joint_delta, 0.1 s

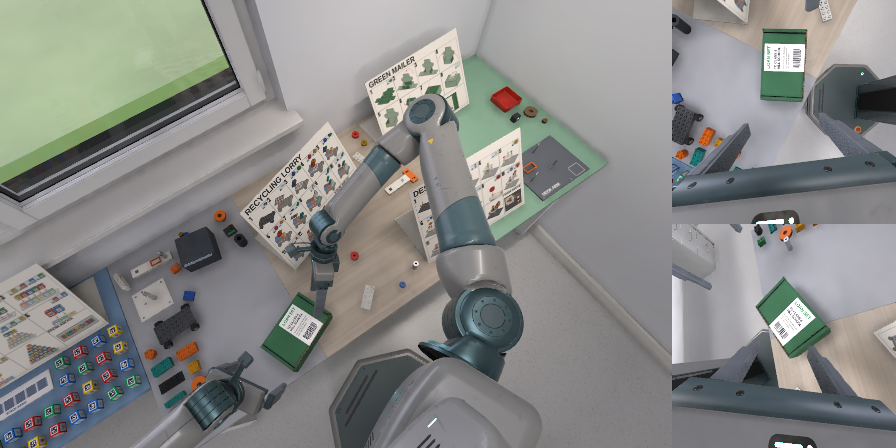R joints 94 56 -124 127 95 -38 20, 422 -163 179, -10 52 -85, 62 -63 -46, 89. L joints 96 35 -114 135 72 -61 25, 430 87 212, 6 -21 -98, -98 -19 -2, 128. Torso joints 736. Base. Camera 181 -47 1197, 29 -31 -91, -84 -54 -8

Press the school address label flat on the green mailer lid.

R552487500519447406403519 L502500501501502500499500 T498 B500500500
